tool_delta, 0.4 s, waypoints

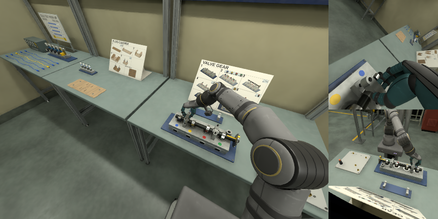R 128 486 436, 0 100 -1, -89 1 46, 13, tips 12 26 104, 20 52 105, 6 51 106. Base. Camera 597, 0 71 70, 100 0 0

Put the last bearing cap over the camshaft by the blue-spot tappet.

R499500512500500500487t501515495i499494498m499491496
